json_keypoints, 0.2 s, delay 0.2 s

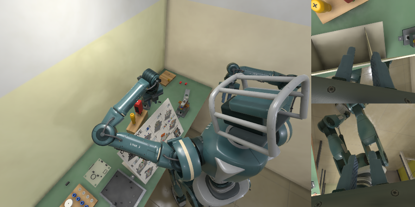R 321 -235 195, -47 18 -87, -36 -93 0, 20. L 382 239 302, 8 -3 -100, 18 -98 4, 28. Base. Camera -100 368 958, 57 -18 -80, -31 -95 -1
{"right": {"points": [377.3, -257.1, 298.7, 328.7, -216.3, 194.9, 314.2, -253.6, 194.7]}, "left": {"points": [372.6, 242.0, 421.2, 386.6, 215.2, 302.6, 378.1, 262.5, 300.7]}, "base": [0.0, 0.0, 0.000]}

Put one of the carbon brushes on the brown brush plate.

{"right": {"points": [377.1, -257.0, 298.8, 328.6, -216.3, 194.9, 314.2, -253.7, 194.8]}, "left": {"points": [333.9, 349.1, 390.1, 359.6, 329.9, 272.0, 333.5, 370.3, 269.6]}, "base": [0.1, 0.0, 0.000]}
